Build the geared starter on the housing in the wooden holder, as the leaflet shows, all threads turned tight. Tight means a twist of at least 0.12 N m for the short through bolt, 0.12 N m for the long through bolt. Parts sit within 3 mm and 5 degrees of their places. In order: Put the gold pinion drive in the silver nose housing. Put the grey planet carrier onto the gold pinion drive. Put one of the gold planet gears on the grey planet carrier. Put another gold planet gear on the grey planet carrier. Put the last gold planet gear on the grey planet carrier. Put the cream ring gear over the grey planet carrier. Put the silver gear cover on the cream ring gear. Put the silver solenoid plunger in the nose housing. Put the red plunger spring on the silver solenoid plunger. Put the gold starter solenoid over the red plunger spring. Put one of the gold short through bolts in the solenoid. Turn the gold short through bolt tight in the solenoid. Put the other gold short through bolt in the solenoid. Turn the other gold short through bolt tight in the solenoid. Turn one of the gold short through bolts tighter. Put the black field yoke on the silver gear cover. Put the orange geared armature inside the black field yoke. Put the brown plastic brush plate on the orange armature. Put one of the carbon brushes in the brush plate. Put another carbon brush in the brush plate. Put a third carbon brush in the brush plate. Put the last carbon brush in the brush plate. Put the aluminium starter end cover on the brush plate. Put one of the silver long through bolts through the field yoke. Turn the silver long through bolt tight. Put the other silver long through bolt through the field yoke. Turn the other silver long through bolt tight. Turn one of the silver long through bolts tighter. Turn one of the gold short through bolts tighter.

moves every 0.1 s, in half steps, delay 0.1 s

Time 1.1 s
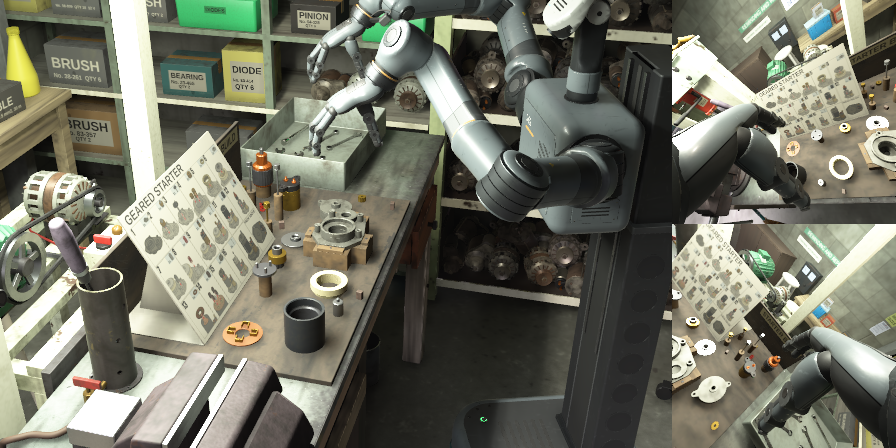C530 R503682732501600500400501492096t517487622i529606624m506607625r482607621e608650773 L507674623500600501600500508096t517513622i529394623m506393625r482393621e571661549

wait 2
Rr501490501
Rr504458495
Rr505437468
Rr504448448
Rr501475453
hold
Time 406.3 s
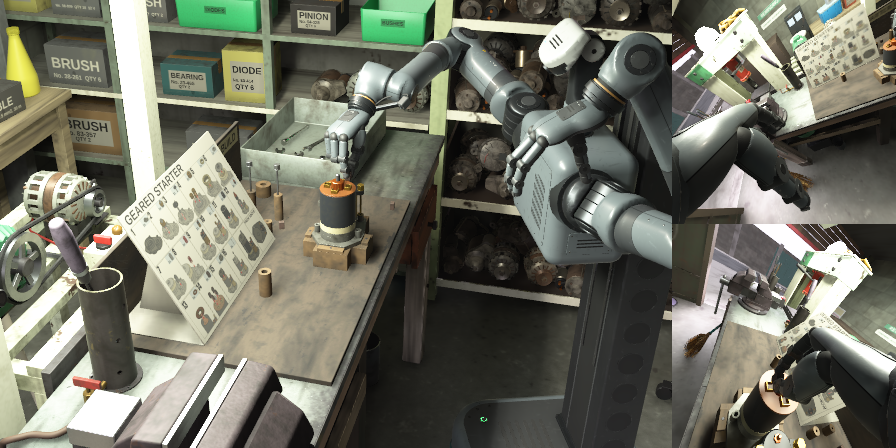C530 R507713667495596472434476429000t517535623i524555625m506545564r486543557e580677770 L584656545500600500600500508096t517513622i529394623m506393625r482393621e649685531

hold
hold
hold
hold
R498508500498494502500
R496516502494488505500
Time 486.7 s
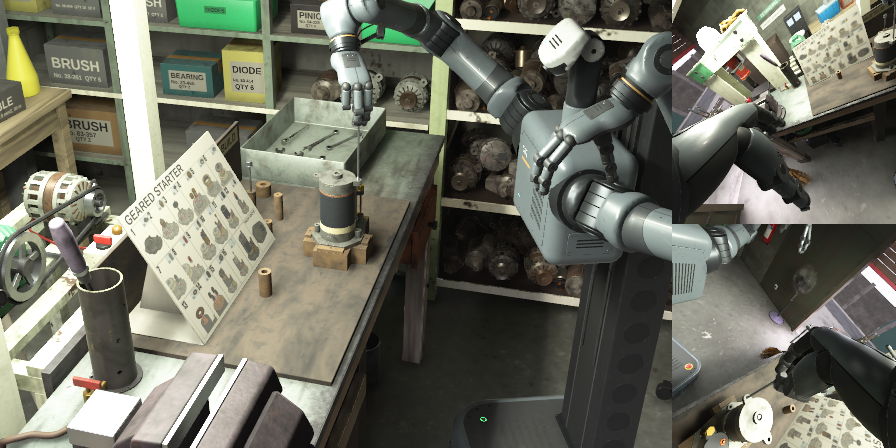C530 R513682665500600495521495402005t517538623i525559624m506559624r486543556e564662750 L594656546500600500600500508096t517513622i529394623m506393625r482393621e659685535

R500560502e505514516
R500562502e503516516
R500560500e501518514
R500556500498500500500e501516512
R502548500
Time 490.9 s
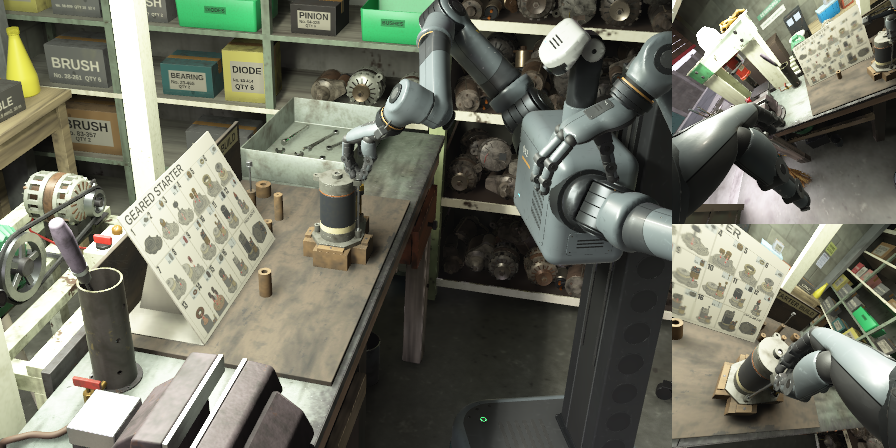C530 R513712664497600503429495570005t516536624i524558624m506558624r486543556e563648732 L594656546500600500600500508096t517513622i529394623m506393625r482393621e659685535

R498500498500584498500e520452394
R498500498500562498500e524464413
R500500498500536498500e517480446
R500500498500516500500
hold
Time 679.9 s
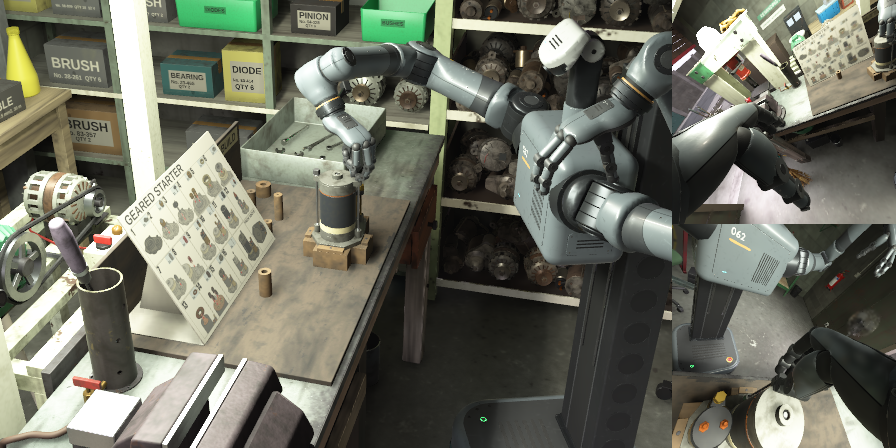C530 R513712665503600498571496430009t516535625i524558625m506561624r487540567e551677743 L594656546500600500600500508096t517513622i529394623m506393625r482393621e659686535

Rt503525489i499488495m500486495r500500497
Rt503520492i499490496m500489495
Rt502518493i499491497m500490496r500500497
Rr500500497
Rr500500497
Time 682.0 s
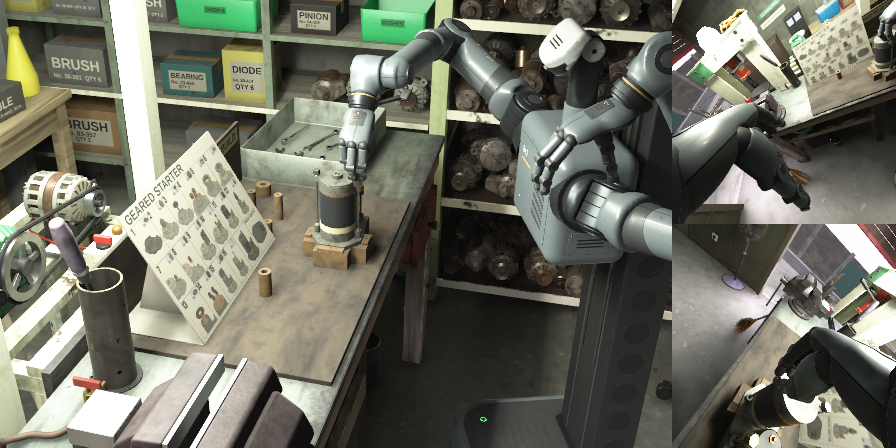C530 R515713665499600497465496406003t510537623i524554623m506560625r486543556e573669763 L595656546500600500600500508096t517513622i529394623m506393625r482393621e659686535

R496496498498528500500
hold
Rt505524490m500483492
hold
R494496501502500502500t502518493i500496498m500487494
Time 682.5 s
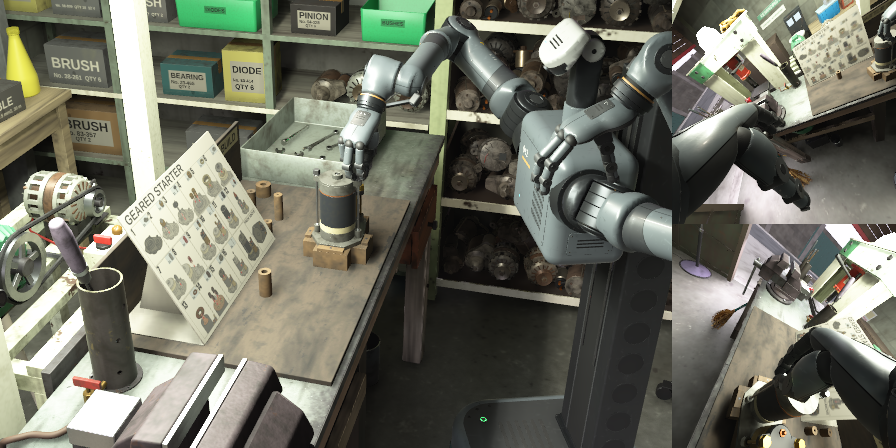C530 R515713664498600496446496416000t520540622i524552622m506560625r486543556e575669764 L595656546500600500600500508096t517513622i529394623m506393625r482393621e659686535

Rt501506498i500499500m500495498
Rt500500499i500501500m500501500
Rt500499499i500502500
R494498503t501499499i500503500m500502499
Rt501499499i500504500m500502499
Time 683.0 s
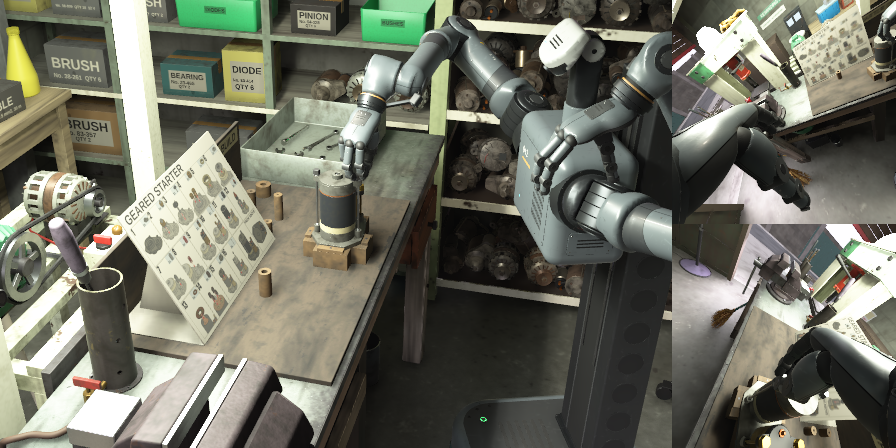C530 R515712664498600496446496416004t520537623i524553622m506562625r486543556e575669763 L595656546500600500600500508096t517513622i529394623m506393625r482393621e659686535

Rt500495500i501507501m500505499r500499502
Rt498493501i501509502m500503500r500499505
Rt496492501i501510502m500501500r500499505
Rt497496501i501506501r500499505
R500498500i500502500r500499505
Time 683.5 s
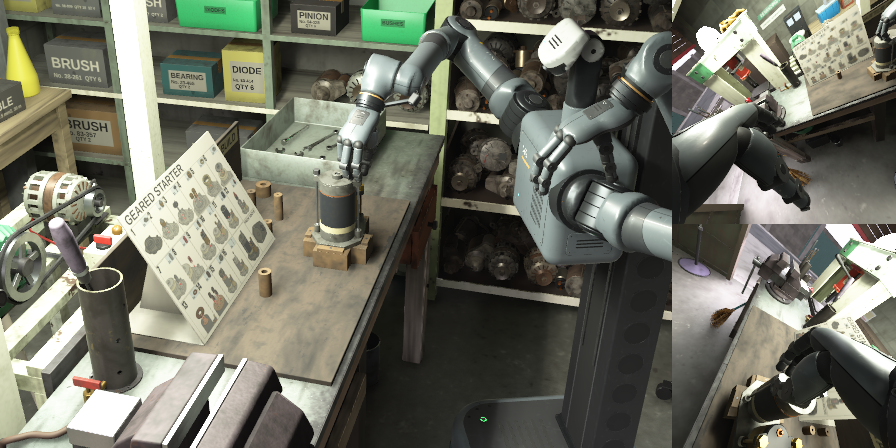C530 R514712664497600497446496416019t518529623i525564624m506565624r487542561e575669763 L594656546500600500600500508096t517513622i529394623m506393625r482393621e659686535

R500486500r500499505
R500474500i500499500e504488496
R500480500r500499502
hold
R500500500
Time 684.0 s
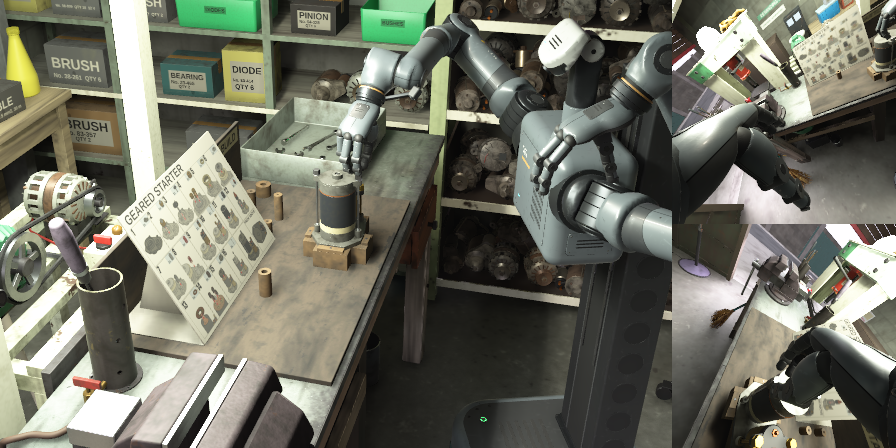C530 R514709664497600497446496416020t517529624i525564624m506565624r487540567e576667763 L594656546500600500600500508096t517513622i529394623m506393625r482393621e659686535

hold
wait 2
R500500500500482500500
R498502502500464500500
R496504502500450498500
R498504502500442498500
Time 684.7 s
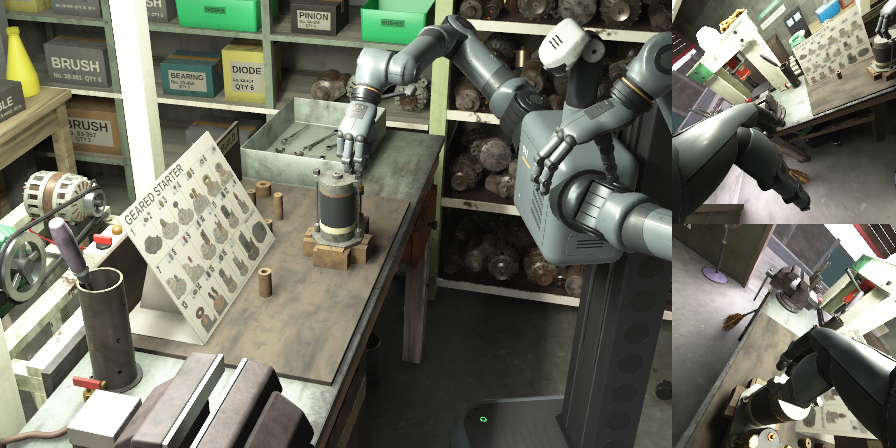C530 R514709665498600497461496408020t517529624i525564624m506565624r487540567e574668762 L594656546500600500600500508096t517513622i529394623m506393625r482393621e659686535

R498502502500438500500
R498504502500438500500e462512475
R498506500502438500500
R498508500502440500500
R500512500500458500500
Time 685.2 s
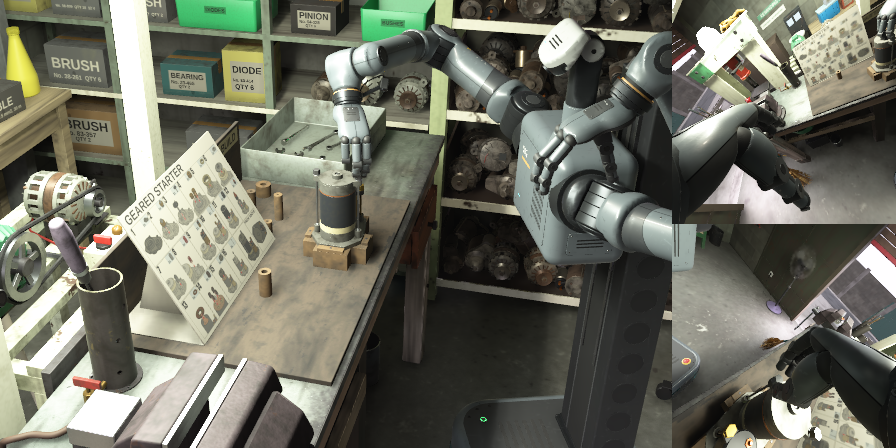C530 R514710665501600497517496402020t517529624i525564624m506565624r487540567e565672757 L594656546500600500600500508096t517513622i529394623m506393625r482393621e659686535

R500516502500476500500
R500510502
hold
R500500500500500500500
hold
hold
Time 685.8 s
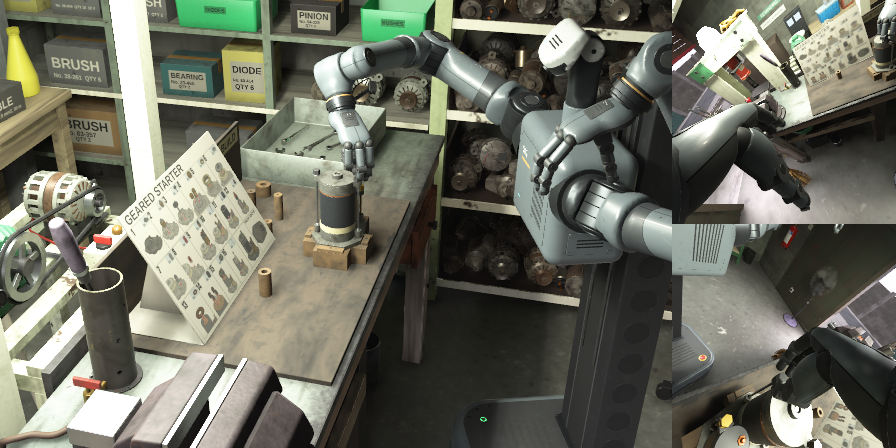C530 R514712665502600497533496406020t517529624i525564624m506565624r487540567e560674754 L594656546500600500600500508096t517513622i529394623m506393625r482393621e659686535

Rt500503500i500498500m500498500
Rt500505500i500496500m500496500
Rm500496500
Rt500504500i500496500m500496500
Rt500504500i500496500m500495500
Rt500504500i500496500m500501500
Rt500501500i500501500m500499500
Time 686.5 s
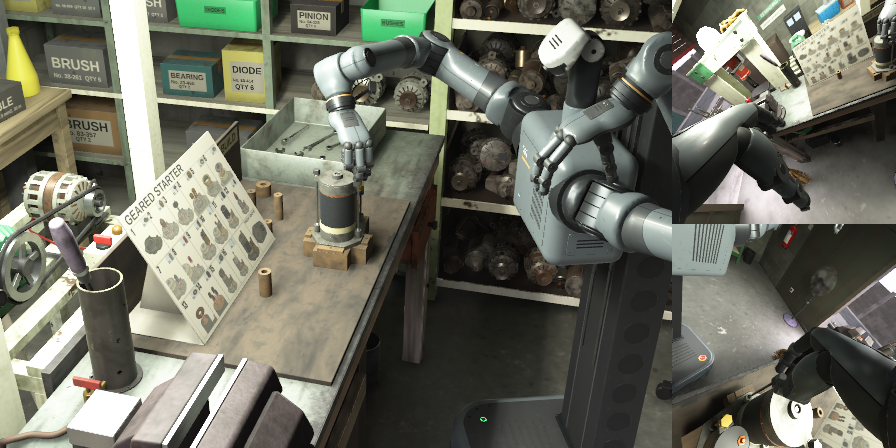C530 R514712665502600497533496406010t517534624i525560625m506560625r487540567e560674754 L594656546500600500600500508096t517513622i529394623m506393625r482393621e659686535

Rt501509497i500496499m500495498r500500499
Rt502517494i499492497m500490496r500500497
Rt502518493i499491496m500490495
Ri499490496m500490495r500500497
R500500500i499491497m500490496r500500497
Rr500500497
Rt501517494r500500497
R500500500500502500500
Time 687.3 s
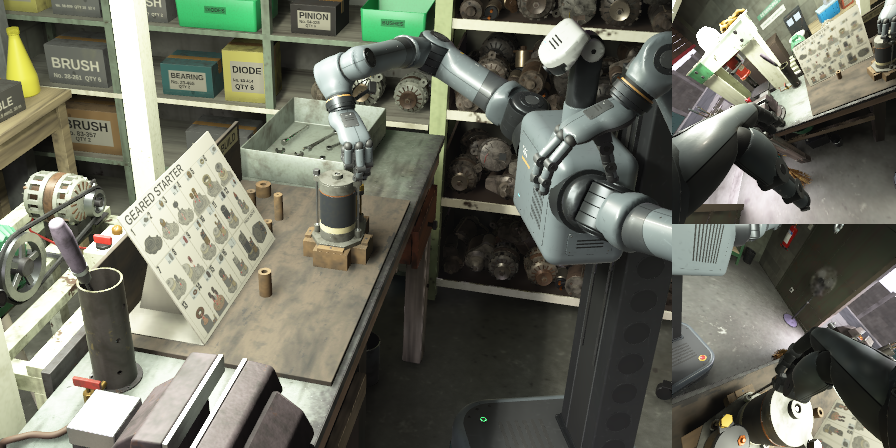C530 R514713665502600497533496406005t518537623i524558624m506559624r487540561e560674754 L594656546500600500600500508096t517513622i529394623m506393625r482393621e659686535

R500500500500512500500r500501497
R500498500500524500500
R500498500500540500500e530486523
R502498498500552502500r500501498
R502498498500558502500
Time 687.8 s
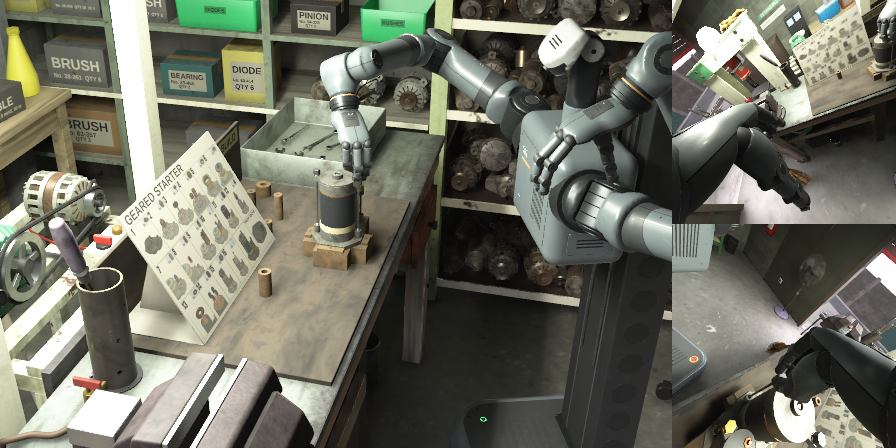C530 R514713665502600497516496401005t516537623i524557624m506558624r487541558e564673757 L594656546500600500600500508096t517513622i529394623m506393625r482393621e659686535

R500498498498558500500
R500498498498560500500t506518493i499493497r500501499e538480519
R498498498500560500500t507521492m500489495r500501500
R498498498500560500500t509523490i499493497m500487494
R496498500500560500500t511526489i499492497m500486493
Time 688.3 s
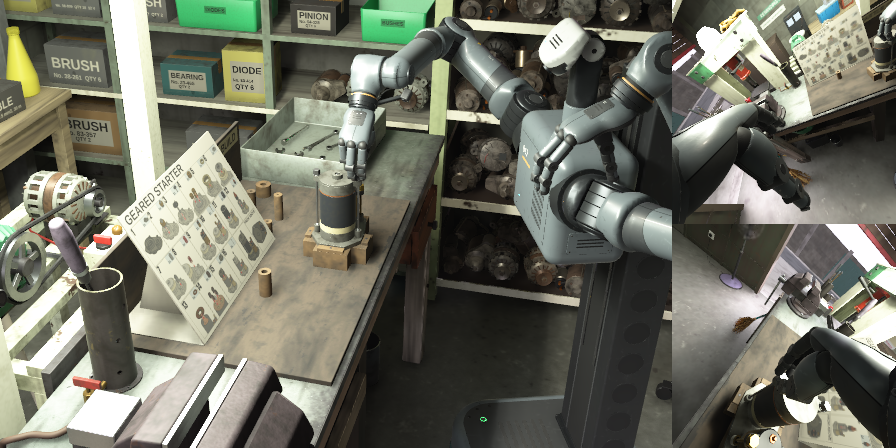C530 R515713665499600497463497407004t511537623i524554623m506559625r486542556e574668762 L595656546500600500600500508096t517513622i529394623m506393625r482393621e659685535

R496498500500560500500t513526489i499494498
R494498501500560502500m500484492
R494500501500554502500t505524490m500482491
R492500503500546500500
R492500505500528500500i500499499m500480490
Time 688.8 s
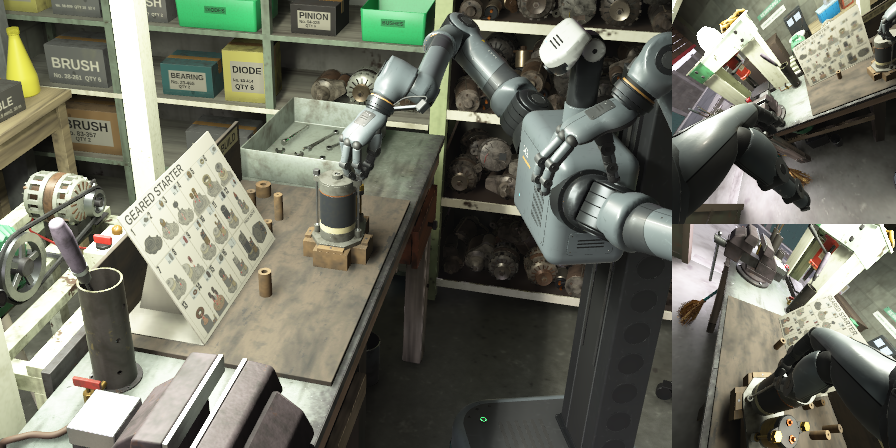C530 R515712664496600498422496438000t518539623i524550622m506561625r486543557e576666763 L595656546500600500600500508096t517513622i529394623m506393625r482393621e659685535

Rt501522490i499492497m500484493
R495500511502504500500
L499498506
Rm500484492
Rt500517493i499493497m500487494
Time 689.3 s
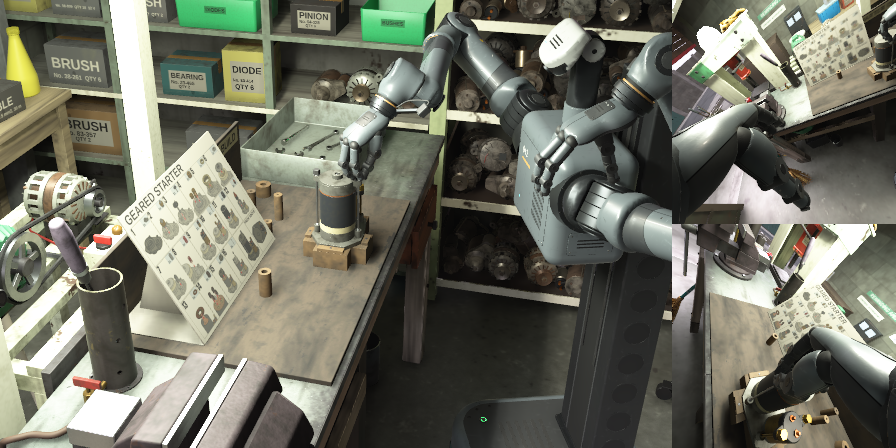C530 R515712663496600498415495447000t520542622i524552623m506560626r486543557e574666761 L595656546500600500600500508096t517513622i529394623m506393625r482393621e659686535

Rt500506498i500498499m500496498
Rt500499500i500501500m500501500
Rt500499500i500502500m500501500
Rt499498500i500502500m500502500 L500498502
Rt499498500i500502500m500502500
Rt497493500i501506500m500505499r500499502
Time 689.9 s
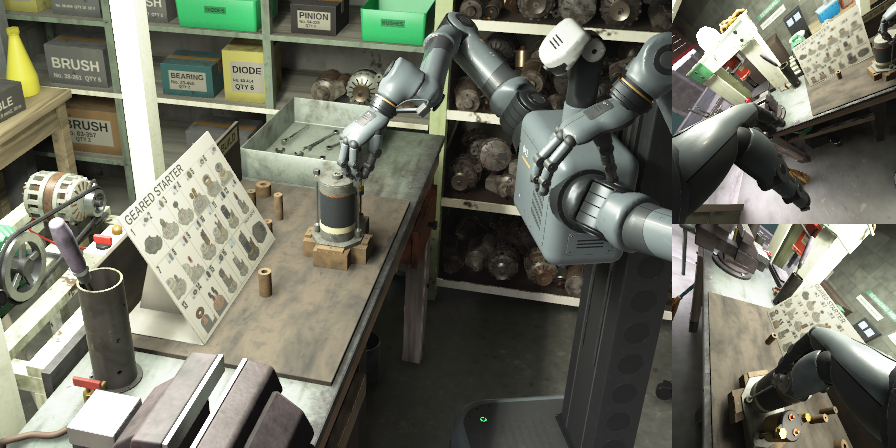C530 R515712663496600498415495448003t522539623i524555623m506562626r486543557e575666762 L594656546500600500600500508096t517513622i529394623m506393625r482393621e659685535

Rt495490500i501509501m500504499r500499505
Rt494489500i501509501m500501499r500498506
Ri500505501r500498506
R500498500t499498501r500499505
R502486498 L502500500
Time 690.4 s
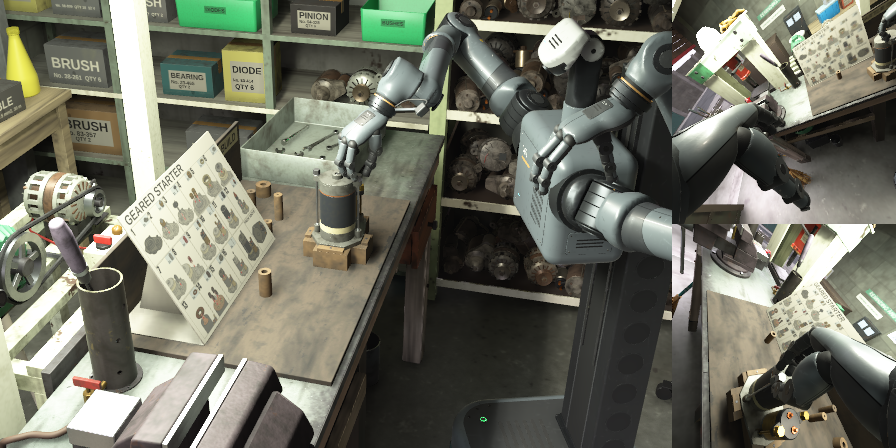C530 R514712664496600498415496448021t516528623i525564624m506566625r487541563e575666762 L594656546500600500600500508096t517513622i529394623m506393625r482393621e659686535

R502474498t501502501r500500502e506486495
R500480500m500499500
Rr500500501
R500500502 L498500500
hold
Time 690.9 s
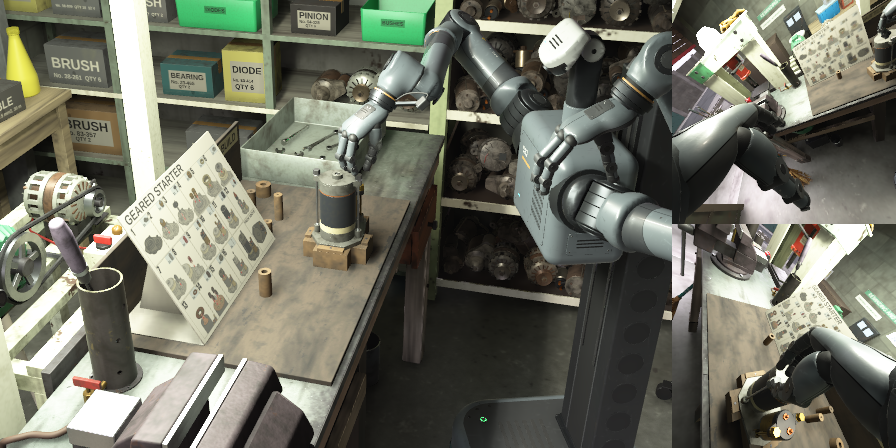C530 R514709664496600498415496448020t517529624i525565624m506565625r487540566e575664761 L595656546500600500600500508096t517513622i529394623m506393625r482393621e659686535

hold
hold
R500500500
R496500500 B498500500
R490500499 B496500500
R486500499 B493500500
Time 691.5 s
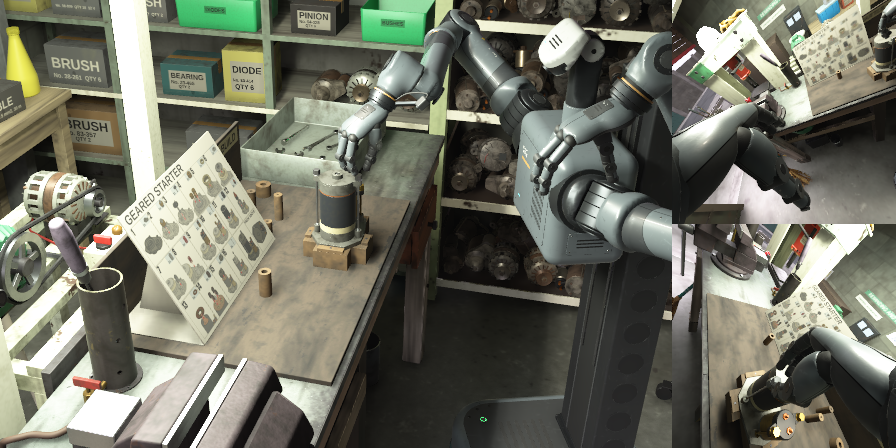C530 R514709664496600499415496448019t517529624i525565624m506564625r487540567e576664761 L594656546500600500600500508096t517513622i529394623m506393625r482393621e659686535

R482500498 B490500500
R480500498 B488500500
R476498498 B487500500
R474498498 B486500501
R472500497 L500500500 B485500501
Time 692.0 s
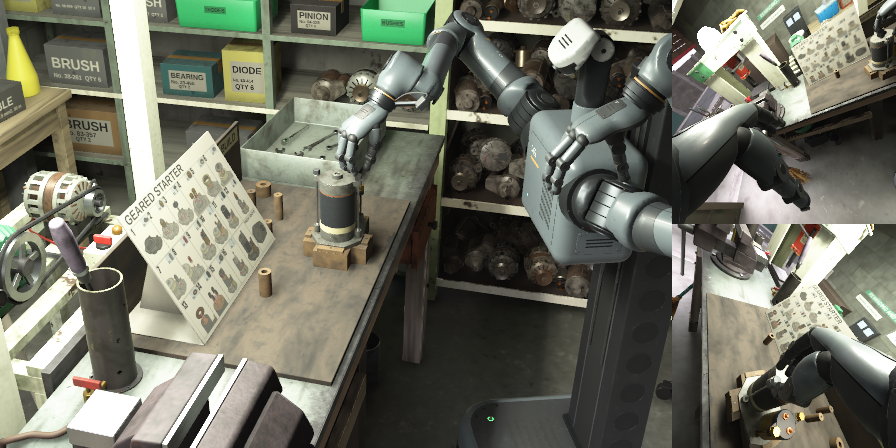C530 R514709664496600499415496448019t517529624i525565624m506564625r487540567e578664760 L600656547500600500600500508096t517513622i529394623m506393625r482393621e664686535

R472500497 L502500500 B485500501
R476500496 B487500500
R478500500 L500500500 B489500500
R480500500 B490500500
R484500500 B493500500
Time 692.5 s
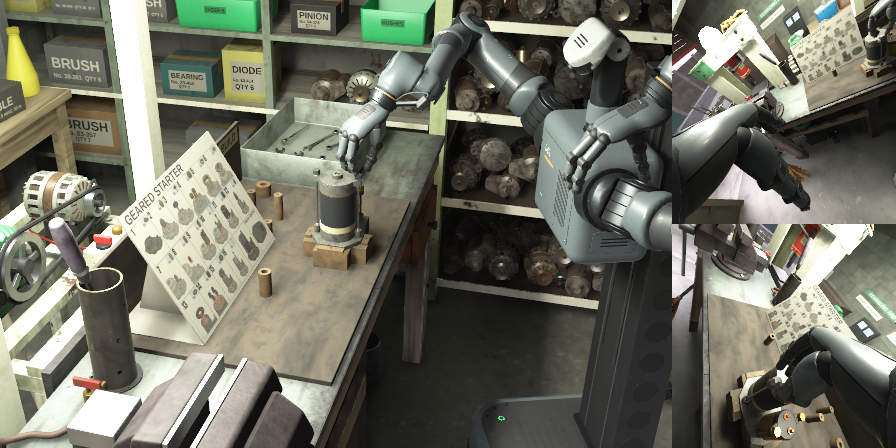C530 R514709664496600498415496448019t517529624i525565624m506564625r487540567e582665758 L608656547500600500600500508096t517513622i529394623m506393625r482393621e672686536

B496500500
hold
R498502500
hold
hold
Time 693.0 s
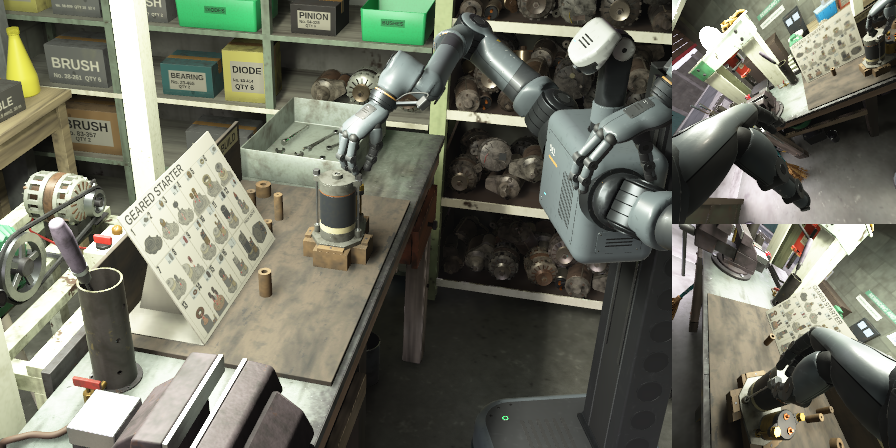C530 R514709664496600499415496448019t517529624i525565624m506564625r487540567e583665757 L609656547500600500600500508096t517513622i529394623m506393625r482393621e674686536

hold
R501488508498504500500
R502484522494510503500
R505502552485524509500
R509528575477534514500
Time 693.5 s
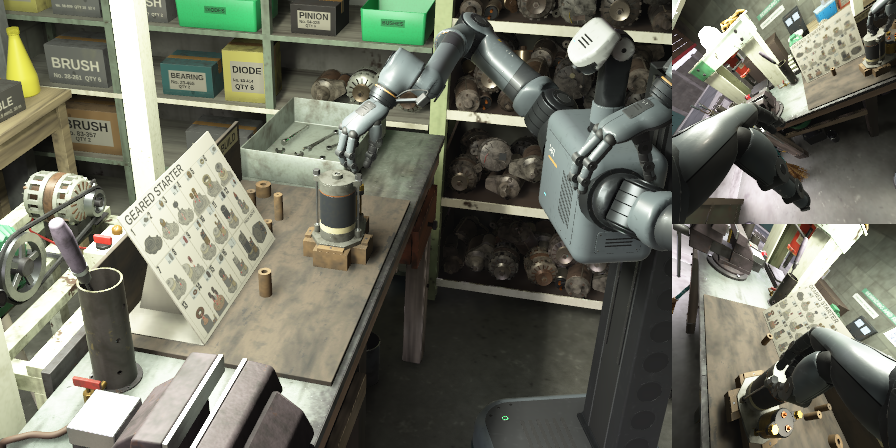C530 R514707667494600496412493453019t517529624i525565624m506564625r487540567e587666762 L609656547500600500600500508096t517513622i529394623m506393625r482393621e674686536

R512550581477536514500
R511560569481530512500
R506560538489518507500
R503550510
R500530498
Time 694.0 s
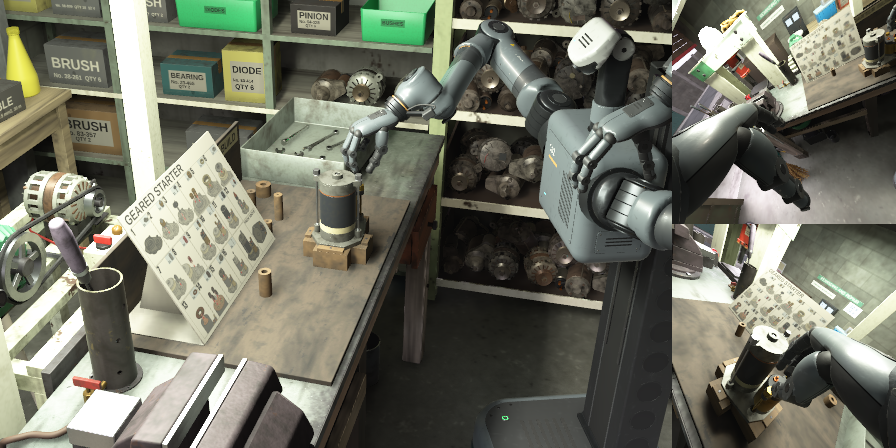C530 R516719683482597483405478478019t517529624i525565624m506564625r487540567e600674772 L609655548500600500600500508096t517513622i529394623m506393625r482393621e674686536

hold
hold
R500498502
hold
hold
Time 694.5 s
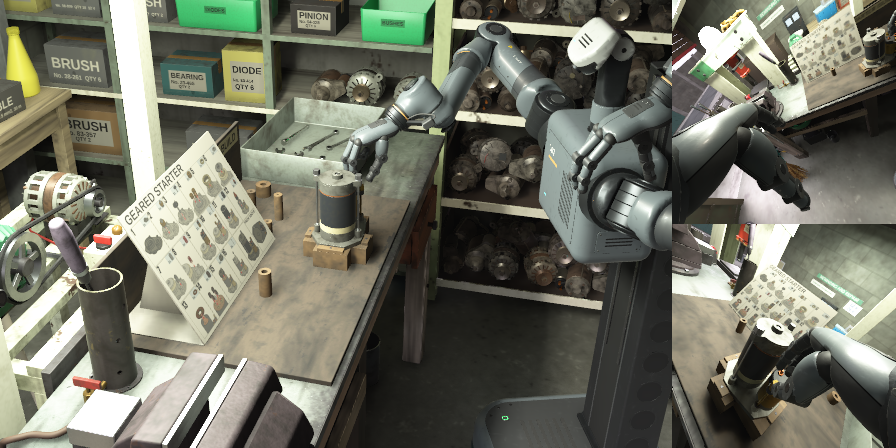C530 R516723682482597483405478478019t517529624i525565624m506564625r487540567e600675772 L609656547500600500600500508096t517513622i529394623m506393625r482393621e674686536

R500512500
R500524502
R500528502
R500524502
R500514500
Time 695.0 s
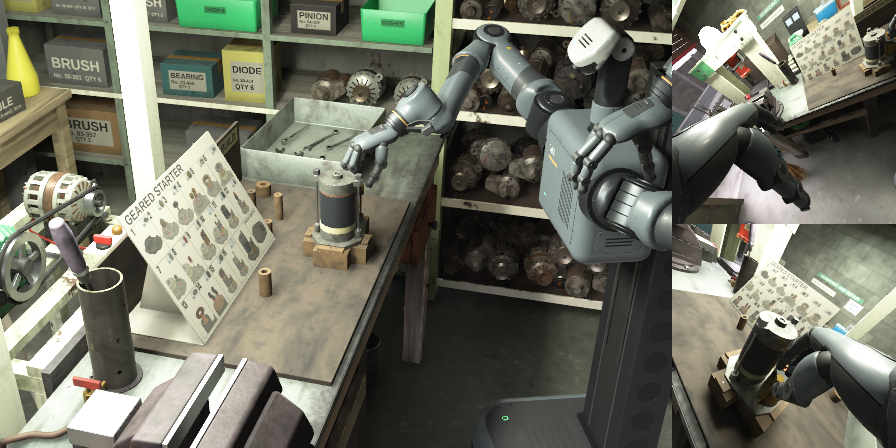C530 R516727683482597483405478478019t517529624i525565624m506564625r487540567e599676772 L609656547500600500600500508096t517513622i529394623m506393625r482393621e674686536

hold
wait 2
Rt500506500i500496500m500494500
hold
Rt500506500i500496500m500494500
Rt500506499i500495500m500494499
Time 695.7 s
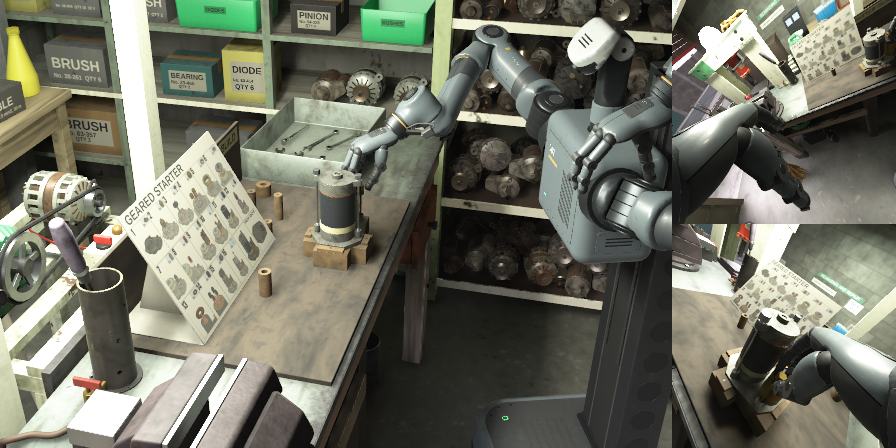C530 R516728683482597483405478478011t517534624i525562625m506560625r487540567e599677772 L609656547500600500600500508096t517513622i529394623m506393625r482393621e674686536

Rt500501499m500499499
Rt500507498i500498499m500496498
Rt502517494i500494497m500492496r500500497
R502500500t503525490i499490495m500488494
Rt502519493i499492497m500491496r500500497
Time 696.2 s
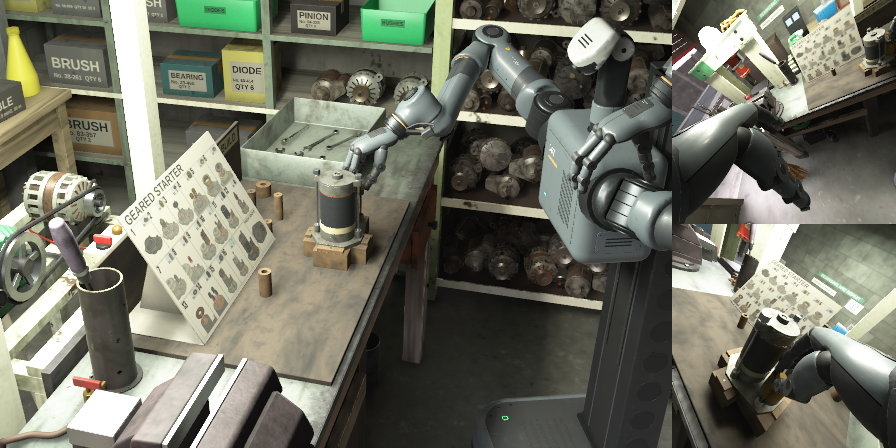C530 R516728683482597483405478478006t517536623i525560624m506557624r487540565e599677772 L609656547500600500600500508096t517513622i529394623m506393625r482393621e674686536

Ri499491497r500500497
Rr500500497
Rr500500497
R500498500502506500500
R498498498502516496500r500500497
R498496496503530490500e468482479
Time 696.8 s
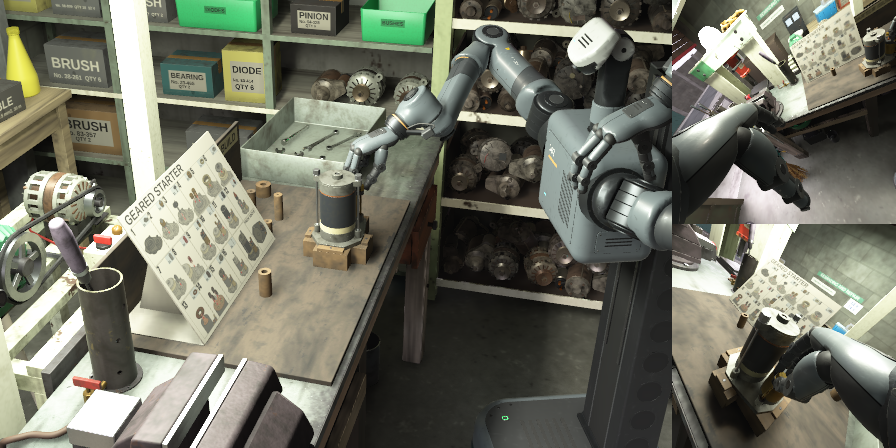C530 R517728683481597484404478480005t517537623i525560624m506557624r487540560e598677772 L609656547500600500600500508096t517513622i529394623m506393625r482393621e674686536

R496496496506544483500t502519493i499491497r500501498
R495496494508552481500t503520492m500490495
R496496496510554483500t505523490i499490496m500489494r500501499
R496498496511554485500t507526489i499490496m500487493r500501499
R496498498509554487500r500501499
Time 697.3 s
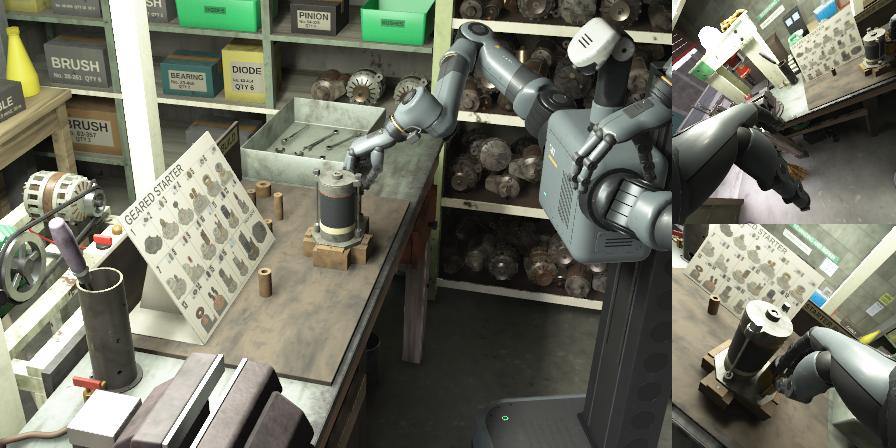C530 R516728682490599495402491517005t513537623i524558624m506558625r487541558e585672763 L609656547500600500600500508096t517513622i529394623m506393625r482393621e674686536

R498498498505554491500t509526489r500501499
R498498500504554496500t510527489i499492497
R500500500502554498500e465486449
R500500500500556500500t512527488
R498498498500554500500
